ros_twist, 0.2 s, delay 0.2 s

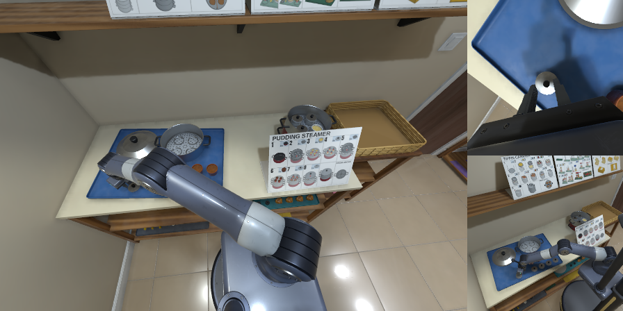R 440 606 846, 18 23 -96, 80 -60 0, 34. Base. Head -6 54. Camera 13 148 1592, 58 -6 -81, -10 -99 0

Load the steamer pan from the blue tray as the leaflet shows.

twist: {linear: {x: -0.002, y: 0.000, z: -0.063}, angular: {x: 0.00, y: 0.00, z: 0.00}}
gripper: {position: 0.034}
cmd_vel: {linear: {x: 0.000, y: 0.000}, angular: {z: 0.00}}
head: {pan: 0.00, tilt: 0.00}
